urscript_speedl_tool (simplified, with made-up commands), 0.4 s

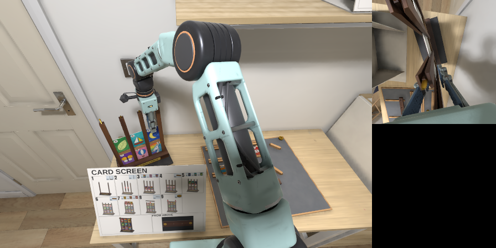R -153 586 551, 0 100 0, -43 0 90, 24. Base. Camera 829, 0 72 69, 100 0 0

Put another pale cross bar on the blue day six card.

speedl(in_tool([-0.012, -0.116, -0.074, 0.00, 0.00, 0.09]), a=5)
rq_move(211)
set_base([0.000, 0.000, 0.000])
